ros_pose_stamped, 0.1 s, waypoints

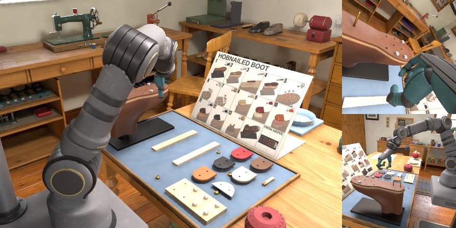R 473 234 196, 1 0 -100, 59 81 1, 12, tips 14 22 91, 14 57 91, 5 36 61. Base. Camera -140 -553 609, 58 69 -43, 76 -64 -1
pose: {position: {x: 0.4732, y: 0.2345, z: 0.1964}, orientation: {x: 0.308, y: 0.951, z: 0.001, w: 0.005}}
gripper: {position: 0.0121}
thumb: {thumb_x: 0.0144, thumb_y: 0.0218, thumb_z: 0.0906}
index: {index_x: 0.0143, index_y: 0.0572, index_z: 0.0914}
middle: {middle_x: 0.0054, middle_y: 0.0358, middle_z: 0.0609}
base: {forward: 0.0000, left: 0.0000, turn_left: 0.000}

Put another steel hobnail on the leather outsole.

pose: {position: {x: 0.4329, y: 0.1246, z: 0.1464}, orientation: {x: 0.369, y: 0.929, z: -0.002, w: 0.002}}
gripper: {position: 0.0129}
thumb: {thumb_x: 0.0145, thumb_y: 0.0214, thumb_z: 0.0905}
index: {index_x: 0.0141, index_y: 0.0575, index_z: 0.0915}
middle: {middle_x: 0.0054, middle_y: 0.0367, middle_z: 0.0626}
base: {forward: 0.0010, left: -0.0005, turn_left: 0.000}
